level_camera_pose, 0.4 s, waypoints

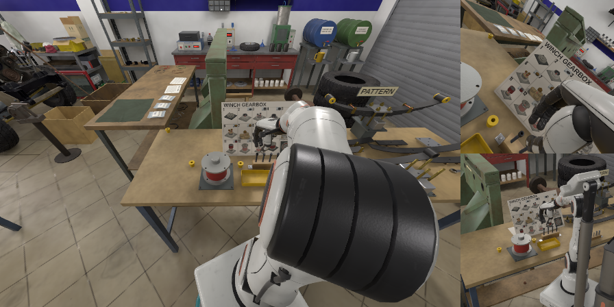R 148 500 581, -3 99 10, -31 -10 95, 20, tips 21 46 176, 33 87 178, 9 87 178, -14 57 94, -30 56 85. Base. Camera 650, 0 69 73, 100 0 0
R537625395497599510469490595020t500500500i500500500m500500500r500500500l500500500 B500500500

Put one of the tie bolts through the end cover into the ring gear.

R534636394497599510469490595020t500501500i500499500m500499500r499500500
